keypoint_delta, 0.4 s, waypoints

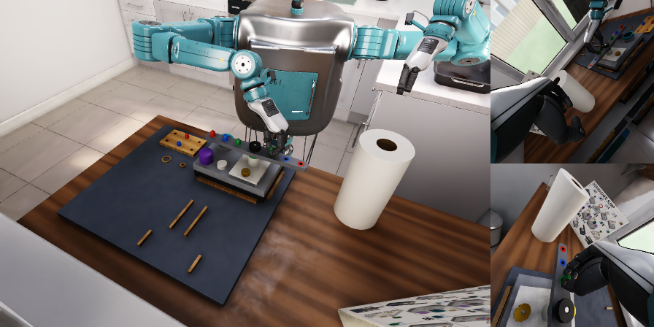R 85 492 588, 0 100 0, 59 0 -81, 7, tips 16 34 124, 24 56 126, 7 56 125. L 426 370 683, 0 100 0, 62 -1 79, 12, tips 17 -27 106, 18 -66 108, 7 -43 74. Base. Camera 650, 2 68 73, 100 -2 0

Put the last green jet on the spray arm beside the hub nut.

R501510500503500494494501506t500506498i499496499m500496498 L500500500503500503497500496t500500500i501500500m500500500
